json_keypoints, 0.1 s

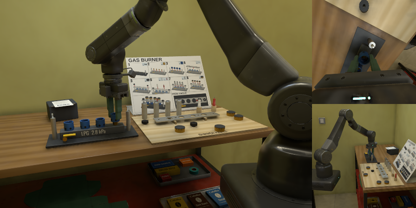R 436 440 77, 0 0 -100, -72 -70 0, 32. Base. Camera -409 337 325, 97 -6 -24, -6 -100 -1
{"arm": {"points": [436.4, 440.0, 197.2, 454.9, 458.4, 77.2, 417.6, 422.0, 77.2]}, "base": [0.0, 0.0, 0.000]}

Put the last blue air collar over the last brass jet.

{"arm": {"points": [436.9, 439.6, 187.9, 443.9, 446.9, 68.0, 429.6, 433.0, 67.9]}, "base": [0.0, -0.1, 0.000]}
